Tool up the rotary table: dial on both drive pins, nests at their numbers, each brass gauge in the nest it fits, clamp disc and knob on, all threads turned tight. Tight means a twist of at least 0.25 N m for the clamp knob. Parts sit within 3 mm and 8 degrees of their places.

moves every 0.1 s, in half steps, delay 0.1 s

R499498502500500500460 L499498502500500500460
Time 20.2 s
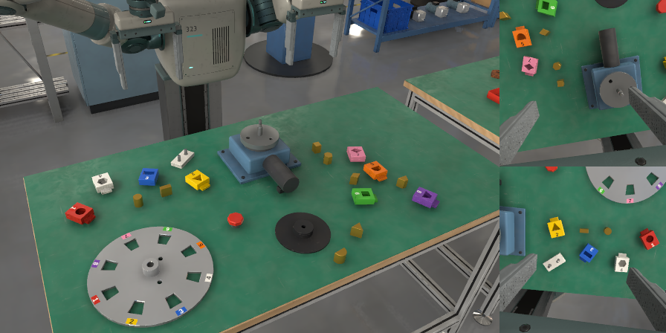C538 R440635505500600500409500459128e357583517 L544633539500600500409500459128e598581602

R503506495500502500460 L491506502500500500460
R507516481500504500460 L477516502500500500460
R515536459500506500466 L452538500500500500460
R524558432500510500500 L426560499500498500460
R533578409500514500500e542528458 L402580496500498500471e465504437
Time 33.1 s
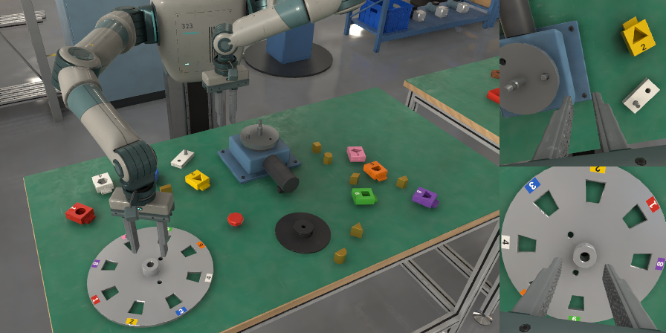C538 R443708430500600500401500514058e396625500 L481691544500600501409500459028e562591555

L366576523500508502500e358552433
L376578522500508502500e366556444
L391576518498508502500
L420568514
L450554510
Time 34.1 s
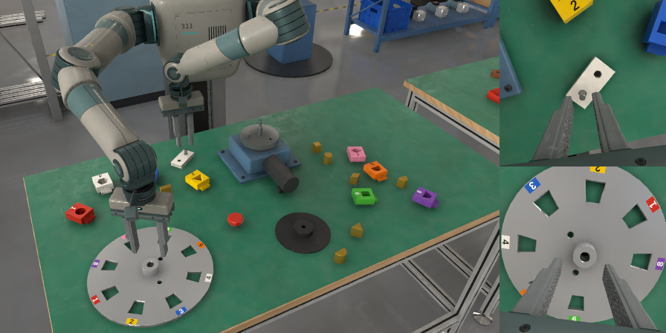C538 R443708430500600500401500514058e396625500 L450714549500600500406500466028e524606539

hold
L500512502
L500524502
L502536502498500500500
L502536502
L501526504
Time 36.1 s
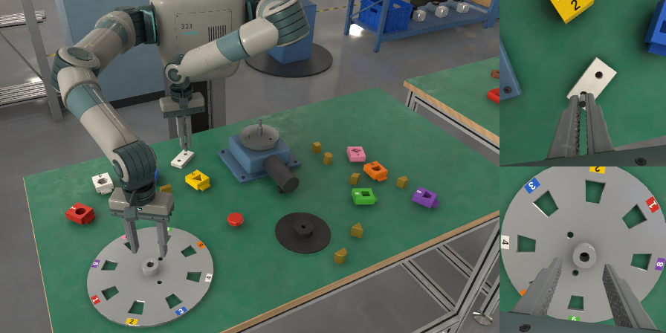C538 R443708430500600500401500514058e396625500 L451713549500600500406500466009e525607538

L600394493500496500500
L624404490500494500500
L637412488500492498500e651454564
L643418489502492498500e650462574
L643420487502492498500e648468584
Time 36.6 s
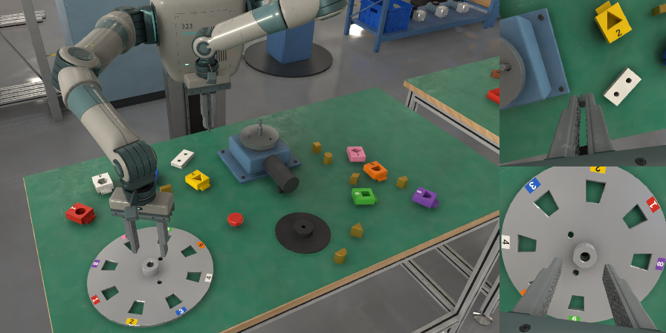C538 R443708430500600500401500514058e396625500 L473692546499600499407499462009e549593549

L647426487500492498500e645480592
L651434488500492498500e641492597
L653450486500492498500e632506598
L649470487500492498500e619520592
L623504488500494498500e592534567
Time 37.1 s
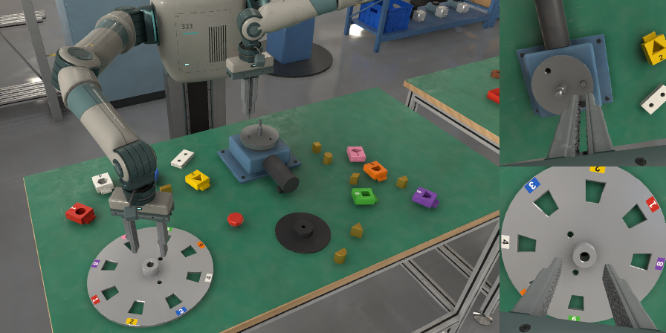C538 R443708430500600500401500514058e396625500 L504678543499600500410499457009e580589568

L590536492500496498500e564542539
L551564495e535548507
L522578499e516548486
L506576501e505544476
L502562502
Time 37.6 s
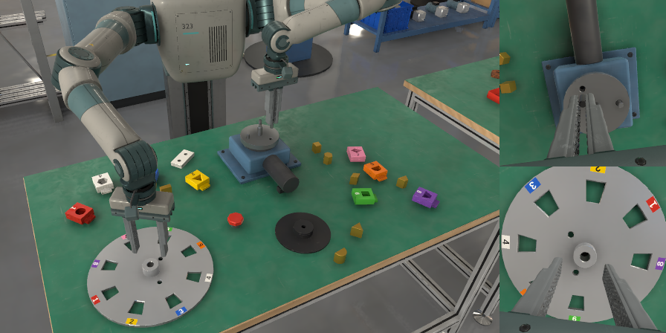C538 R443708430500600500401500514058e396625500 L519688541500600500411500455009e593597577

R499498504 L500540502
hold
hold
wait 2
L500500502
L498504502
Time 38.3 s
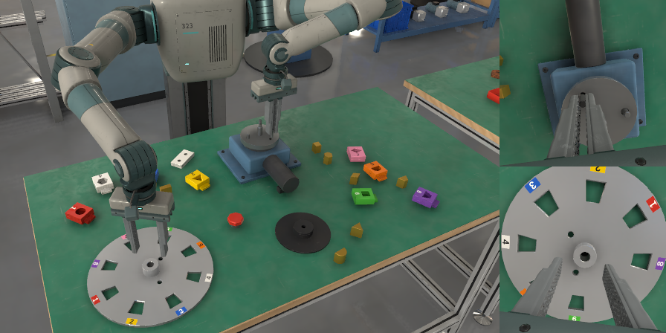C538 R443708430500600500401500514058e396625500 L519695541500600500411500455009e593601574

L498508502
L498510502
L500510502
L499512504
L499512504
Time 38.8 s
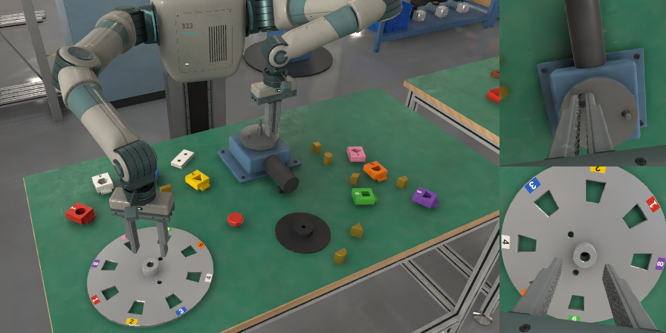C538 R443708430500600500401500514058e396625500 L519697541500600500411500455009e593602573

L500512502
L500510502
L500510502
L500512502
L500512502
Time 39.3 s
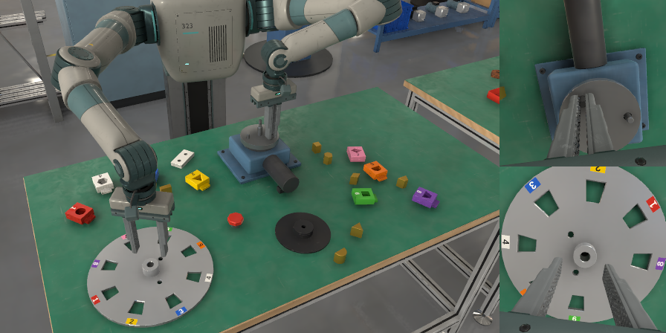C538 R443708430500600500401500514058e396625500 L519700541500600500411500455009e593604572

L500510502
hold
hold
hold
R498516500 L500502502502500500512
R496534497 L499500504
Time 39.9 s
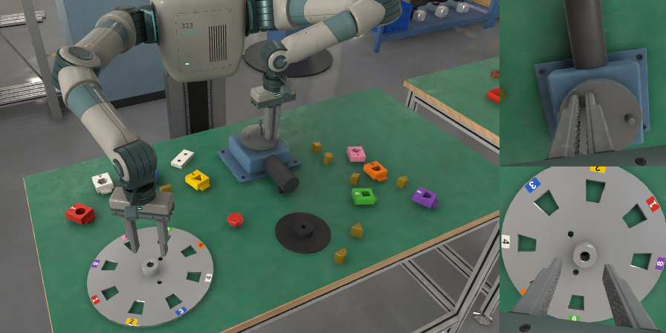C538 R443708430500600500401500514058e396625500 L519700541500600500411500455009e593605572

R496554497 L500496502
R496562497 L500490502
R496560501 L499476504
R496550501 L500458502e498474512
R500532502 L500430502e497458520
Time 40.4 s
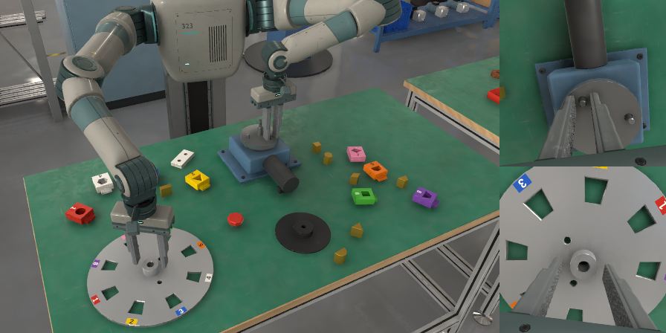C538 R442718429500600501401499514058e398632499 L519700541500600501411500455021e593605572

R500514502498500500460 L504410501e500450528
R499502504498500500460 L528416500
R499498504498500500460 L559438496
R499498504500500500490 L598474489
R501498504500500500490 L629504483500500500540e570538578
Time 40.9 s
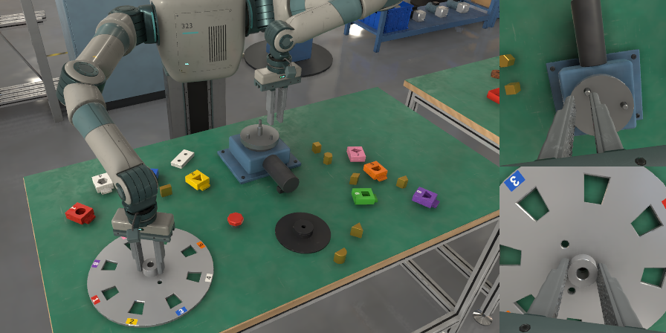C538 R442723429500600500401500514039e398634499 L523685541500600500411500455021e596597580

R501498504500500500490 L648526481500500500540e572550582
R499496504 L654536480500500500540e566554579
R499480504 L654544482500500498516e559558572
R501460504 L652550482e550556565
R503426510500502500500 L649556483e541552558
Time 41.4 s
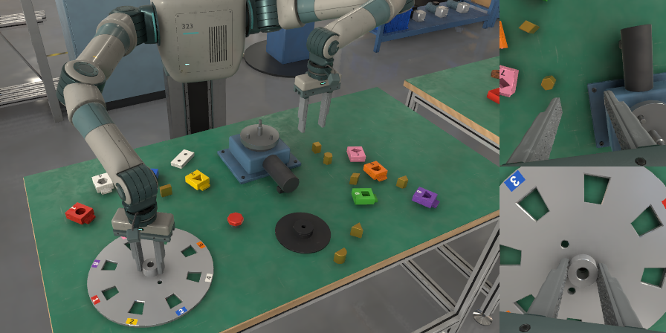C538 R442723429500600500401500514039e397634499 L552689536499600501411499455063e611606597

R510396517498506500500 L649556483498502498500
R524382546498518500500 L649560485
R540396576500530498500 L645560485
R555416600500540498500e476428513 L635566486
R560436611502544500500e486436514 L621566486
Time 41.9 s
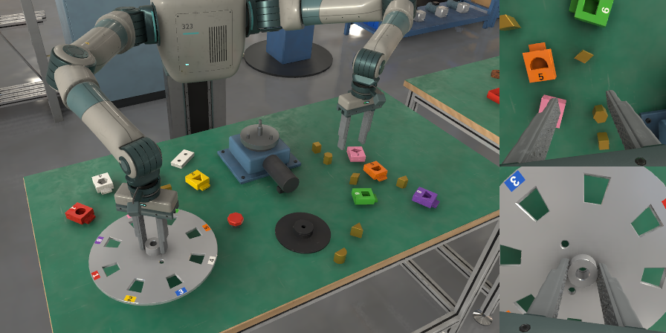C538 R446707435499600499403500523040e393622501 L584701532499600501410499456067e618617609

R565446616502546500500e498440514 L590560488
R565450618502546500500e506444513 L559550494
R565450618500546498500e513444512 L529532496
R563450619500546498500e516442514
R563450619500548498500e526444514
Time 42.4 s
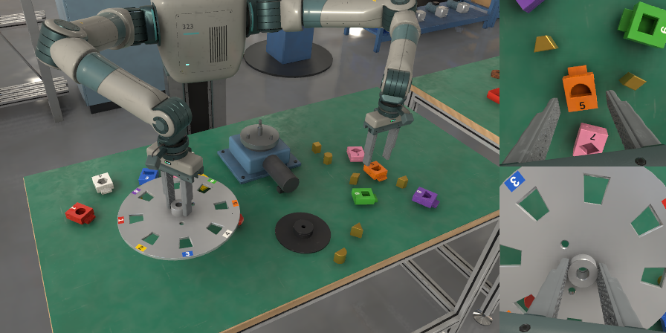C538 R459697458499600500416500555040e390608504 L602713530499600501410500456067e620624611

R565450620502548500500e536446515
R567450618502548500500e544446516
R567452616500546500500e550444519
R565452618500546500500e554442521
R565452618500546498500e557442524
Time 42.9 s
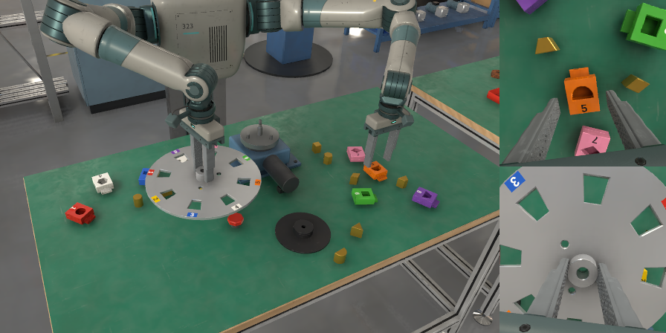C538 R473689482499600500441500581040e396596508 L602714529500600501410500456067e620624610

R565454618500548498500e563444526
R565456620500548498500e569444531
R567462620500548500500e574446534
R567466620500548500500e580446539
R567470620500548500500e585448543
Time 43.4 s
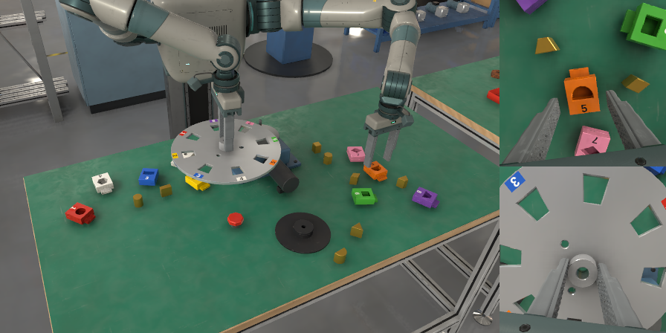C538 R487681507500600500473500596040e408583514 L602714529500600501410500456067e620624610

R567474620500548498500e588450548
R565476620500548498500e590452554
R565480620500548498500e591456558
R562488613500544498500e593462561
R557498602500540498500e589472558
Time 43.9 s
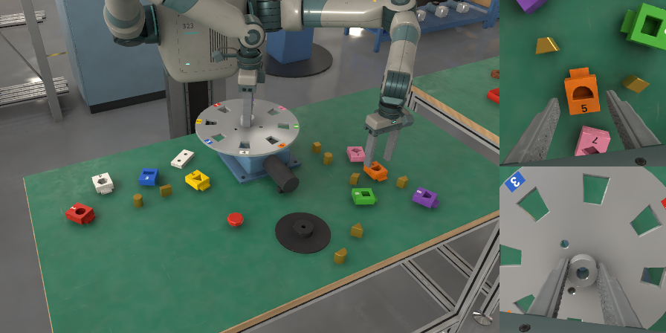C538 R502678531499600500510500599040e426571525 L602714529500600500410500456067e620624610

R542512578500530500500e573488542
R525520552500520500500e555502523
R511516526e533508508
Re516508500
hold
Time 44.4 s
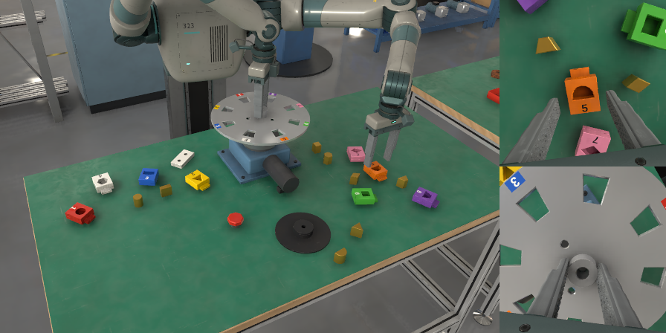C538 R511682547499600500531500595039e440568534 L603714529500600500410500456067e620624610

hold
L497496504
hold
hold
hold
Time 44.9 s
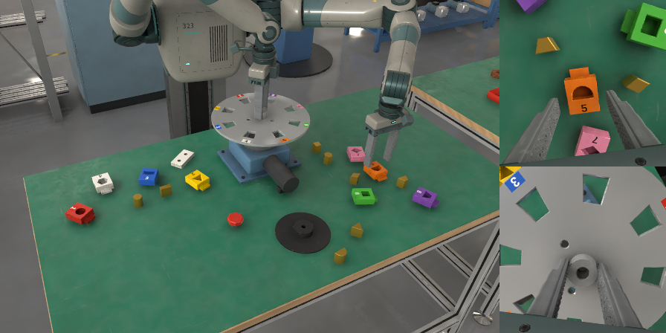C538 R511683547500600500531500595039e441568534 L602714529500600500410500456067e620624610

R494490499 L494494501
hold
hold
R496490501
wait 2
R496492503500502498500
R495494505
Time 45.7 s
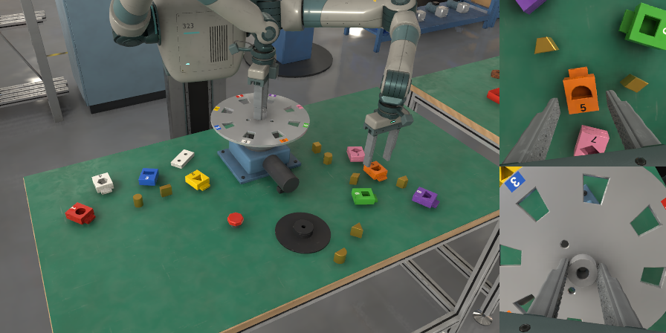C538 R510683547500600500531500595039e441568534 L602714529500600500410500456067e620624610

R495500505
R496506503
R496512503
R498514502
R498514502
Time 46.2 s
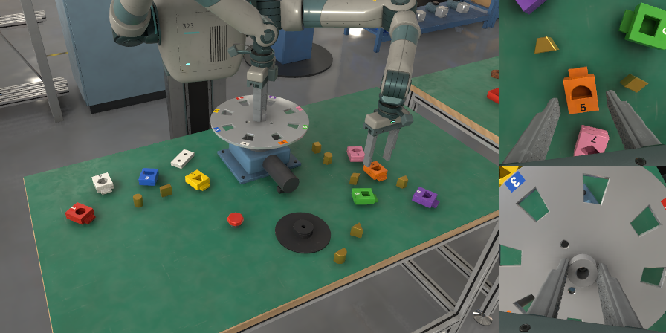C538 R510685547500600500532500595039e441569533 L602714529500600500410500456067e620624610

R498512502
hold
R496498503
hold
hold
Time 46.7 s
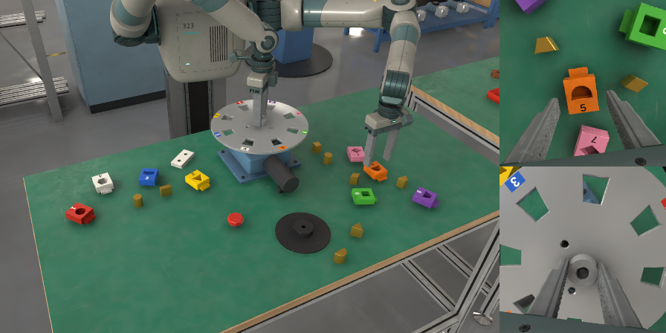C538 R510689547500600500532500595039e443570533 L602714529500600500410500456067e620624610

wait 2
R500490500
R500492500
R500496500
R498500502
R498502502
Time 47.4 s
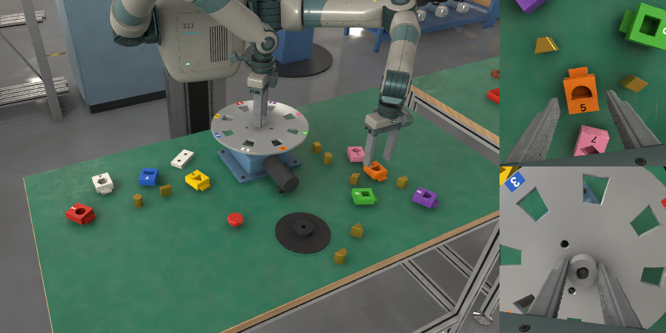C538 R510690547500600500532500595039e443571532 L602714529500600500410500456067e620624610

R498502502e514508502
R498502502e514508502
R498502502e512508502
R496502501
R496502501
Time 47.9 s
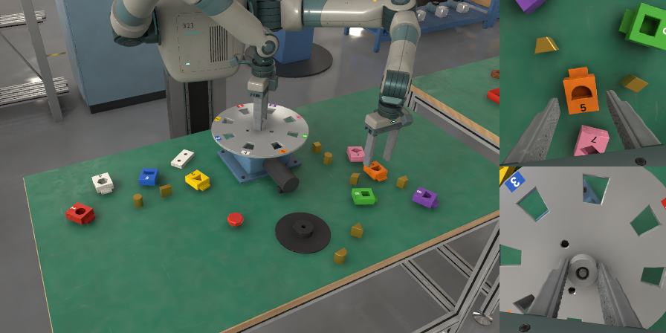C538 R511693547500600500532500595039e445572533 L602714529500600500410500456067e620624610

R496502501
R498504502
R498504502
R497504504
R497502504
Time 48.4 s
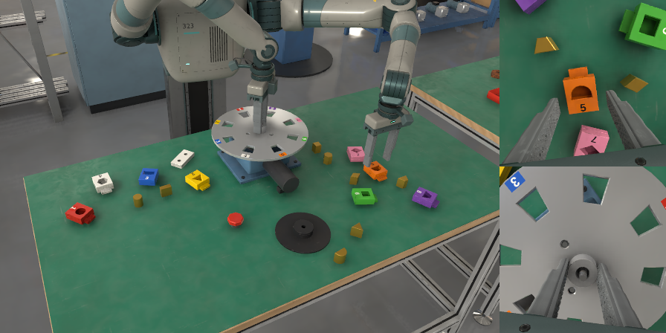C538 R511695547500600500532500595039e447573532 L602714529500600500410500456067e620624610

R496502503
R498502502
R498502502
hold
R498504502 L498498502
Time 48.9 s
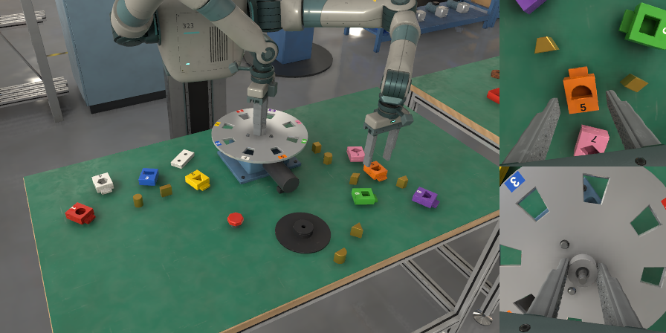C538 R511697547500600500532500595039e448574532 L602713529500600500410500456067e620624610

hold
hold
R498504502500500500511 L500518500
R498500502 L502538500
R498496502 L502552500e498516488
R496490501 L502548500
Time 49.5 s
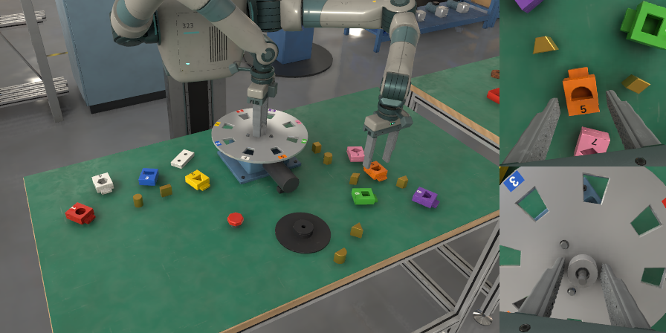C538 R511698547500600500532500595050e448574532 L602716529500600500410500456067e620625609

R496478501 L498532502498502500500
R496462501 L498514502498502500460
R496436501 L498504502498500500460
R488418498500496502500 L498498502500500500460
R467424492500482500500 L498498502500500500490
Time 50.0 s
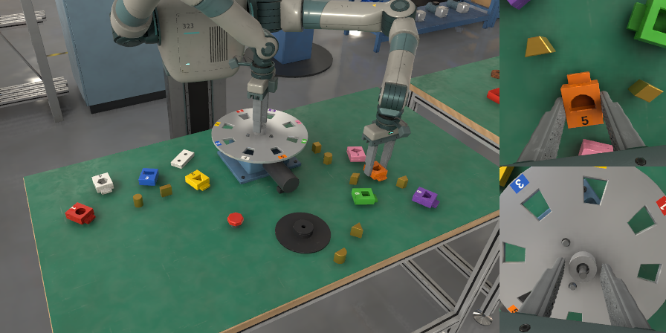C538 R510692547500600500532500595050e445572533 L602723529500600500410500457048e620627608

R440446482500466500500 L498498502500500500490
R407478470500444500500e405504457 L498498502500500500490
R384502461500430500516e388520445 L498496502
R367520456500418502500e375534439 L498480502
R359528455500414502500e363546440 L498458502500498498500
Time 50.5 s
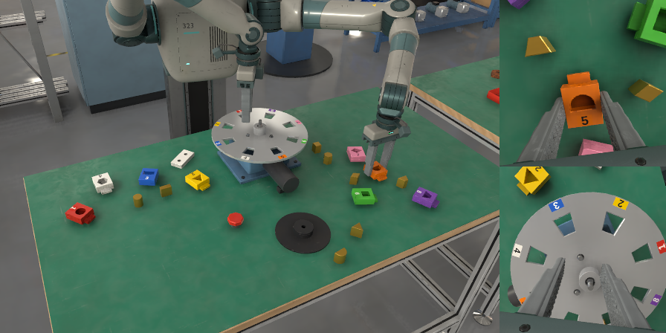C538 R498683542500600500505500600055e427569527 L602723529500600500410500457048e620627608

R357532455500414502500e358554445 L492428501500494498500
R357536455500414500500e353558454 L484408500500484500500
R359542455502414502500e354564463 L462408499500460500500
R361548455500414502500e354570473 L440418496500434500500
R363554456500416502500e357574483 L420434495500414500500
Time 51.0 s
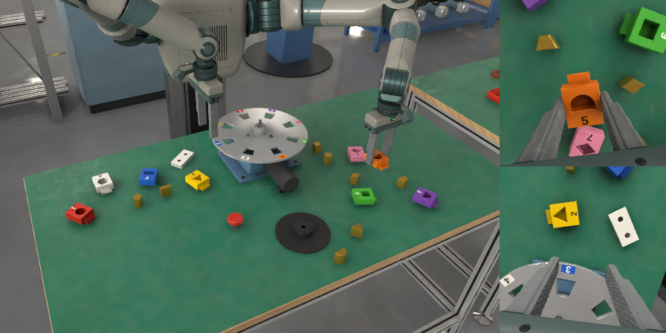C538 R468690532501600500445501583066e396579517 L600710529500600500414500448048e620622610

R365558456500416502500e351594486 L412448494502404500500
R367560456500418502500e347604496 L408456494502400500500
R370562459500420502500e350614506 L408460496502398500500
R382562462500428500500e360610520 L408460494500398500500
R399560469500440500500e386606523 L410460496500398500500
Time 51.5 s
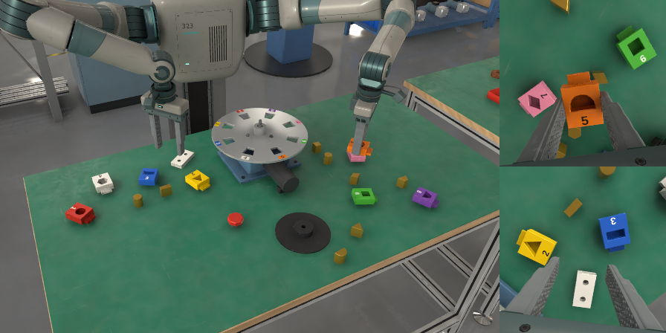C538 R440702522500600500407500537066e363599515 L583699528501600500466501406048e616614604

R428554478498456502500e417590517 L410460496500398500500
R455546486498472502500 L412460496500398500500
R477530493 L410464496500398502500
L412464494498398502500e460456454
L410468496500398500500e456454452
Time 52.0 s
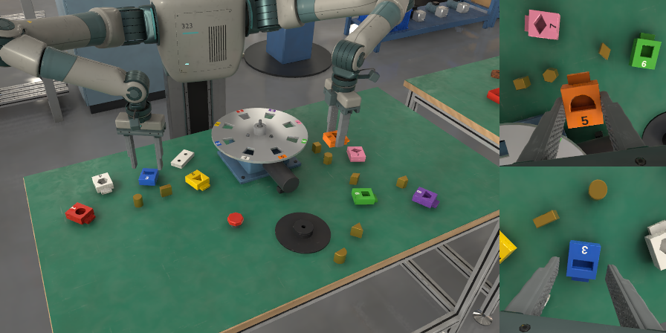C538 R426713517500600500400500506066e346616518 L564691526501600501538500408048e610605596

R500498502 L410470494500398500500e450450451
L410476496500398500500
L410480494500398500500
L410484496500396500500
L410486496500396500500e436454451
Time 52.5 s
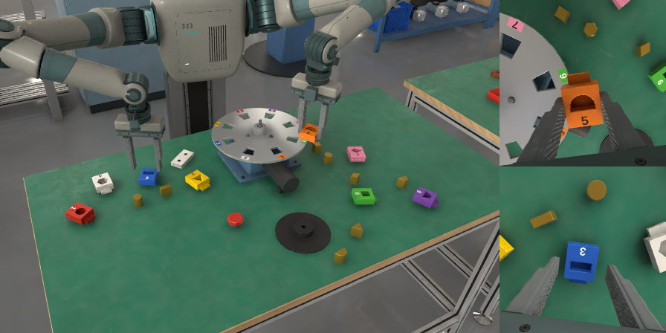C538 R425714517500600500400500506066e346616518 L545686525500600501591500458048e599595586

L410490496500398500500e432452453
L414498497498402500500
L426518496498416500500
L444542499500434500500
L468554500500460502500
